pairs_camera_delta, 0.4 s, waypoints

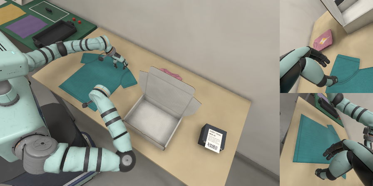R -226 31 904, -5 55 84, -33 -80 50, 35, tips 13 16 104, 18 64 105, 3 63 105. L -129 -168 1075, -6 55 83, -99 -11 0, 36, tips 13 -15 104, 18 -63 105, 4 -64 105. Base. Camera 1745, 5 -55 -84

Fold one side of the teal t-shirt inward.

R: position x=-56 y=+29 z=+83 rotation rx=+1.4 ry=-14.6 rz=-21.9 grip=+1 thumb thumb_x=+0 thumb_y=+0 thumb_z=+0 index index_x=+0 index_y=+0 index_z=+0 middle middle_x=+0 middle_y=+0 middle_z=+0 | L: position x=+61 y=+58 z=+42 rotation rx=-0.4 ry=+7.8 rz=+10.6 thumb thumb_x=+0 thumb_y=+0 thumb_z=+1 index index_x=+0 index_y=+0 index_z=+0
